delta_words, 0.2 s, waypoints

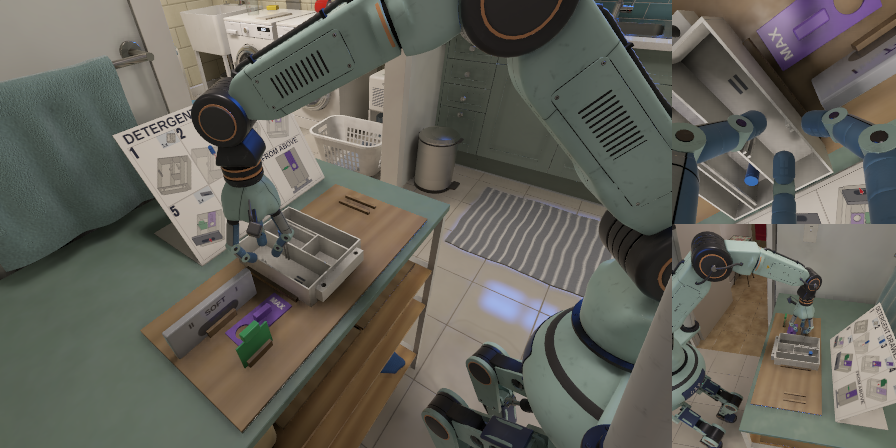R -152 422 454, 1 100 0, -97 1 25, 31, tips 0 -23 146, 20 12 146, -20 12 147. Base. Camera 1327, -3 63 77, 100 5 0

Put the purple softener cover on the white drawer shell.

R left 5 down 7 near 45 cw 16 close 1t500500500i500500500m500500500 B499500500
